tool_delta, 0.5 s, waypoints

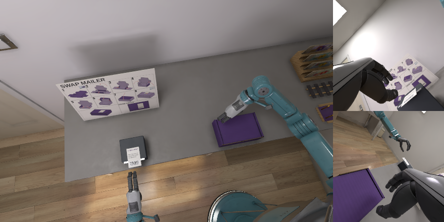R 300 882 313, -2 100 4, -85 0 -53, 50, tips 15 14 124, 21 79 125, 4 79 125. L -136 879 36, -16 47 87, 8 88 -47, 26, tips 15 -27 124, 21 -68 125, 5 -67 125. Base. Camera 1812, 0 93 36, 100 0 0

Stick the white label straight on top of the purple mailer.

R500500500500500500499t500501500i500500500m500500500 L496529561500500500501t500501500i500500500m500500500 B500500500
